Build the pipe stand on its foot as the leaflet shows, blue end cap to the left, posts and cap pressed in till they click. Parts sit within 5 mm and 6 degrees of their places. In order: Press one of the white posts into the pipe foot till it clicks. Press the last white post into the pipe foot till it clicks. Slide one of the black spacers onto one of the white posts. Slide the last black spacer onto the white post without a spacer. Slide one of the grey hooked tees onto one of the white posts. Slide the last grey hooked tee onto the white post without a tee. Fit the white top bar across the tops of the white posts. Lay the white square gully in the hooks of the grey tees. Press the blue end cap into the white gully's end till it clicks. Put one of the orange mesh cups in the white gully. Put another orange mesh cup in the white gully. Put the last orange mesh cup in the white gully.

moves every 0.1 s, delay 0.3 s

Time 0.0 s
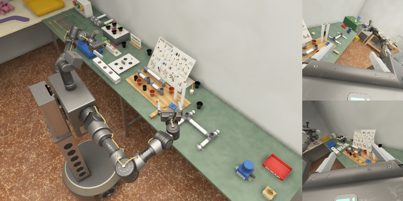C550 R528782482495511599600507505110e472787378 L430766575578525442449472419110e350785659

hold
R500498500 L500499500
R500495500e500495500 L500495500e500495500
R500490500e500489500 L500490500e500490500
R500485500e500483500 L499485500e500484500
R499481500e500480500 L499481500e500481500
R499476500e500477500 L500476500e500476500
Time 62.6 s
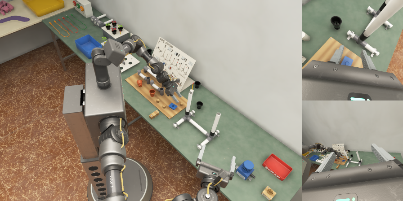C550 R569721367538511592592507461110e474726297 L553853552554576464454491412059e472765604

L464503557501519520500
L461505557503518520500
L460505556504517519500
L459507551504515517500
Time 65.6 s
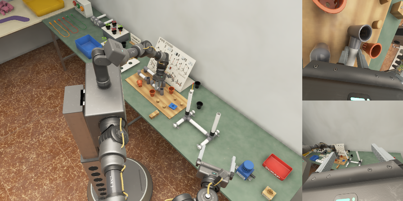C550 R569721367538511592592507461110e474726297 L514876598484589458430460441025e490769593

L500488500
L499475499
L497463489
L495459476
L496458461499498499500e469464524
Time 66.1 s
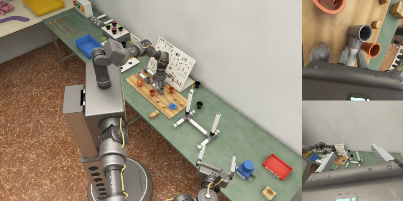C550 R569721367538511592592507461110e474726297 L514873598484589458430460441024e489768594

L500460451499496499500
L505464447499492499500
L510466446499490499500
L515466445498488498500
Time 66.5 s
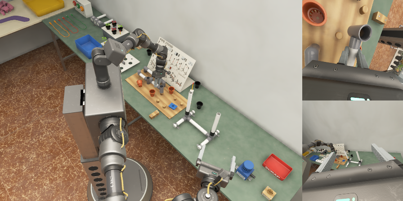C550 R569720367538511592592507461110e474726297 L512857587485590458431461440024e479753604

L519467446498487498500
L523468447498485498500
L526469448498484499500
L529469448497484499500
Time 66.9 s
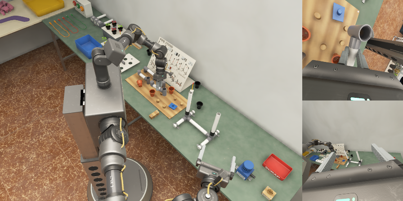C550 R569721367538511592592507461110e474725297 L517843565494589456439462431024e471747609

L531471450497484499500e522497492
L533472452498483500500e530495488
L535472453499482501500e536494484
L537472453499482501500e540494480
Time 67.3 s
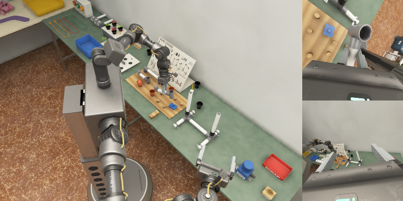C550 R569721367538511592592507461110e474725297 L528831543506588453455460420024e475746607

L539473455499482501500e541493477
L540474456499482502500e545490471
L541475458499483503500
L542476459500484503500
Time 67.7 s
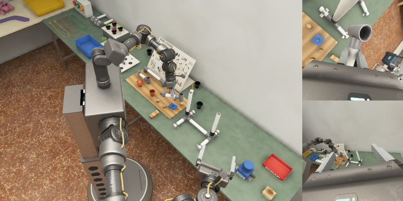C550 R569721367538511592592507461110e474725297 L542820524517588455476459412024e488744601

L543477460500484503500
L545477460500485503500
L546479461501486503500
L547480462501488503500
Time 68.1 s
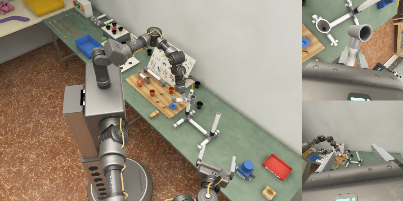C550 R569721367538511592592507461110e474726297 L559809507523588459499458409024e507740588

L548482464501489502500
L546485467501492501500
L542489471500495500500
L533496478500497500500
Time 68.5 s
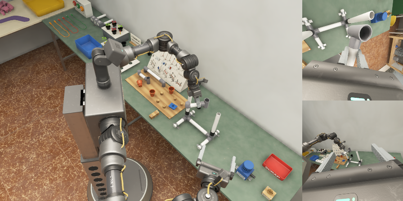C550 R569721367538511592592507461110e474726297 L578801490526590464518459411024e523734567

L523503486
L512508494
L505510499
L501507501
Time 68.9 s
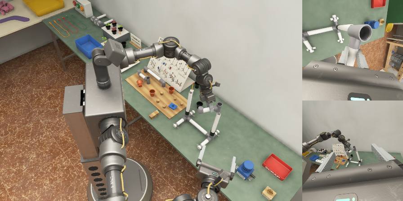C550 R569721367538511592592507461110e474726297 L594798479527590467525460412024e531730547

hold
hold
hold
L498504501
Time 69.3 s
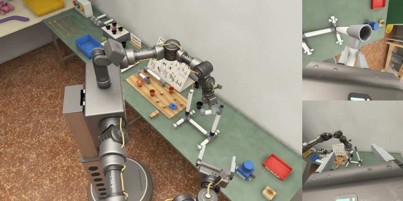C550 R569721367538511592592507461110e474726297 L596801478528590467525460412024e533732543

L498509501
L498511501
L500510500
L500510500
L500510500
